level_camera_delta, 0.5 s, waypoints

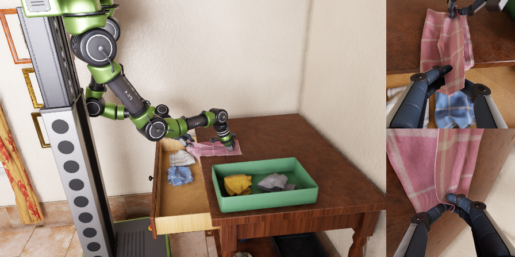R 160 748 1331, 30 72 63, -13 -62 77, 0, tips 0 -5 146, 12 2 147, -12 5 148. L -46 748 1343, 71 70 -4, -8 2 -100, 0, tips 0 -2 140, 12 -5 145, -12 -6 145. Base. Camera 1542, -2 43 90, 100 5 0

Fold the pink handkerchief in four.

R493499498500500500500t500516492i500487494m500486494 L493499497500500500500t500483489i500520488m500519490 B500500500
